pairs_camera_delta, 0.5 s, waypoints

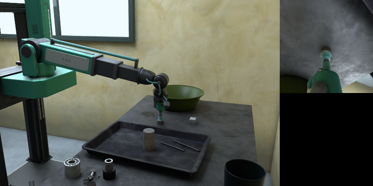R 99 130 1303, 1 96 28, -90 13 -42, 0. Camera 508, 0 -96 -28

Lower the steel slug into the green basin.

position x=+9 y=-68 z=+3 rotation rx=+0.1 ry=+0.1 rz=-0.3
